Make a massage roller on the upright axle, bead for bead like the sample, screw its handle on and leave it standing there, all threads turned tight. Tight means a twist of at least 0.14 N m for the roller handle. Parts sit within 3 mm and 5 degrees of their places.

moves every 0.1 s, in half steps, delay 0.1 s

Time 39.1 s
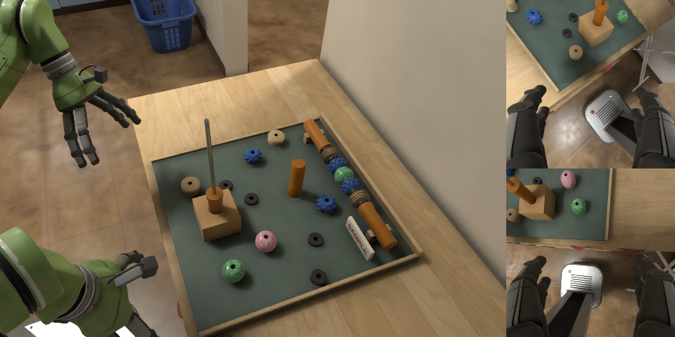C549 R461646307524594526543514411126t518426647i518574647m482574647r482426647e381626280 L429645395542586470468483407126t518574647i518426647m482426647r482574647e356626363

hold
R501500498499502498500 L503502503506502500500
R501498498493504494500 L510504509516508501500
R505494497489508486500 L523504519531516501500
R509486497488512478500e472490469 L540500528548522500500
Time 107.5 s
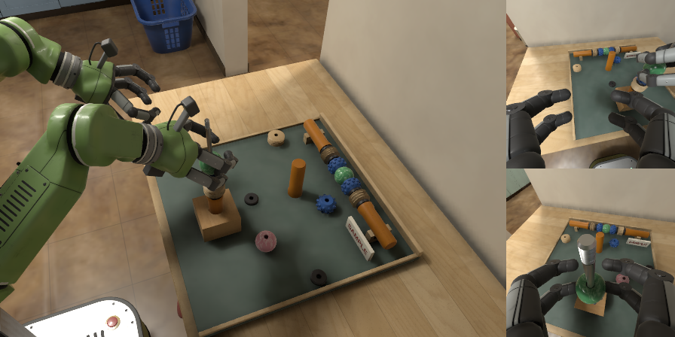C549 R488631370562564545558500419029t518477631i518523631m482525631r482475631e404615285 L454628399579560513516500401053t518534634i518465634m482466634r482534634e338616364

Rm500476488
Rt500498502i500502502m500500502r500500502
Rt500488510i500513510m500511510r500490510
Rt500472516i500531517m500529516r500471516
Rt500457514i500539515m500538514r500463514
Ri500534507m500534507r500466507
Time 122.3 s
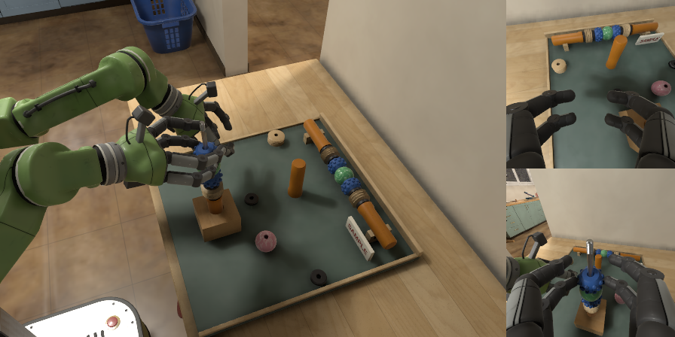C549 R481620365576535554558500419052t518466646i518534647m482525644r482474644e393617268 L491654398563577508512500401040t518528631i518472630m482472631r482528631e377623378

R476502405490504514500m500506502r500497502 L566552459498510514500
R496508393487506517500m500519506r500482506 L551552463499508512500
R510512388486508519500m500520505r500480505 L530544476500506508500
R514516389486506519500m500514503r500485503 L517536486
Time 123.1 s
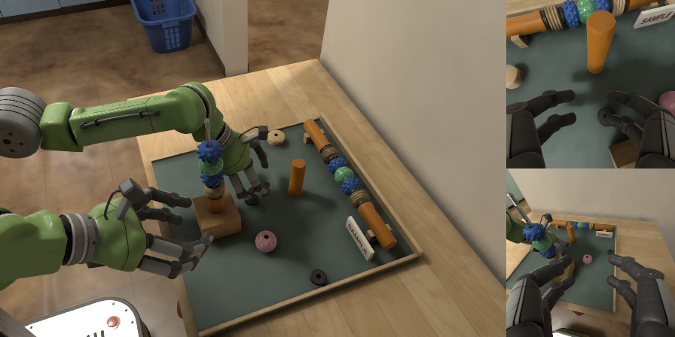C549 R479625327569557544553500415052t518466646i518534647m482534647r482466647e368608267 L507671389553585502504500400040t518528631i518472630m482472631r482528631e397621379

R501502482
hold
hold
hold
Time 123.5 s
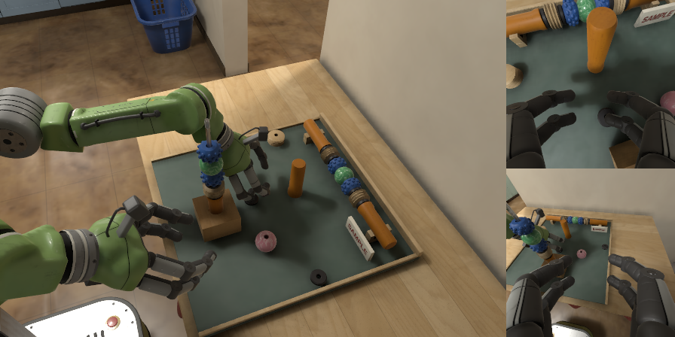C549 R480626322568560542553501415052t518466646i518534647m482534647r482466647e367608272 L507671389553585502504500400040t518528631i518472630m482472631r482528631e397621379

hold
hold
R496498499
R494498498 L496498501
hold
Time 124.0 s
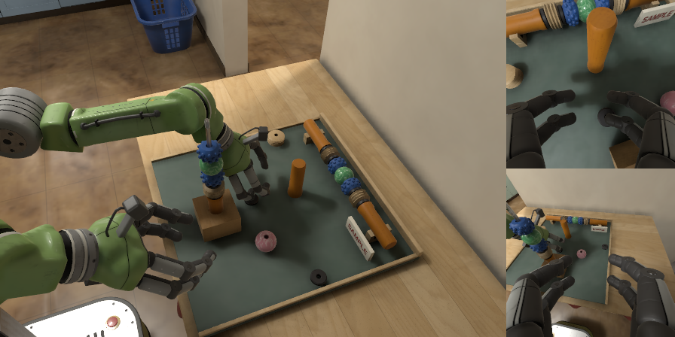C549 R480626322568560542552500415052t518466646i518534647m482534647r482466647e367608272 L507671389553585502504500400040t518528631i518472630m482472631r482528631e397621379

hold
R498498501
hold
L500504500
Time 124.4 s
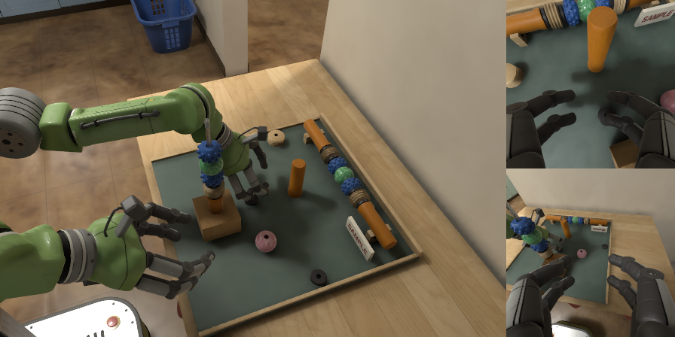C549 R479625322568560542553500415052t518466646i518534647m482534647r482466647e367608272 L507671389553585502504500400040t518528631i518472630m482472631r482528631e397621379

L500514500
L498522499
L496522499
L498516499
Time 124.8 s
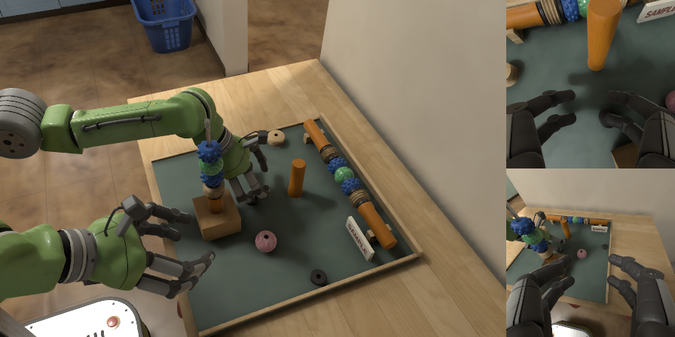C549 R480626322568560542552500415052t518466646i518534647m482534647r482466647e367608271 L507674389553585502504500400040t518528631i518472630m482472631r482528631e397621379

L498508499
L498506499
hold
L501504502
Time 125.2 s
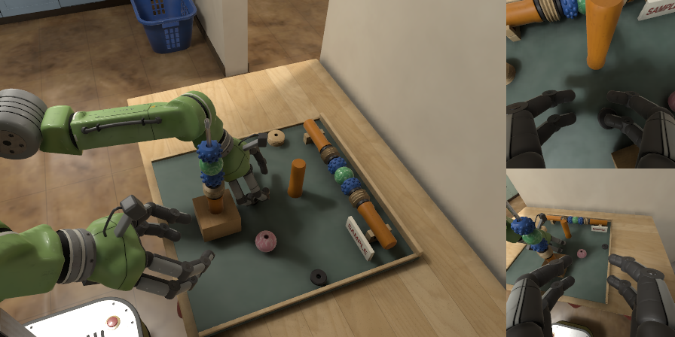C549 R479625322568560542552500415052t518466646i518534647m482534647r482466647e367608271 L507676388553585502504500400040t518528631i518472630m482472631r482528630e397621379

L507504504
L517504507r500500502
L522504511
L526504512
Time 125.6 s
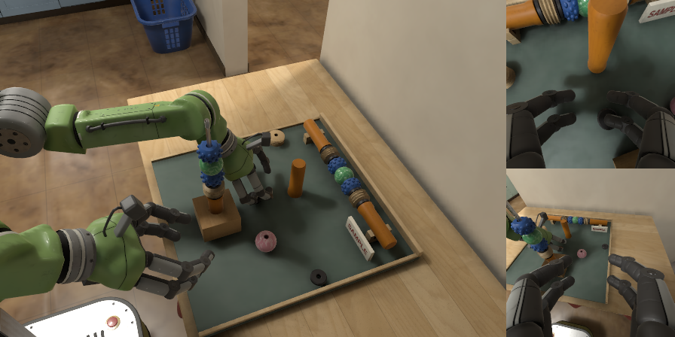C549 R479625322568560542552500415052t518466646i518534647m482534647r482466647e367608271 L509676389553585502504500400040t518528631i518472630m482472631r482528630e399621380

L524504511500500500500r500501502
L519504508
hold
hold
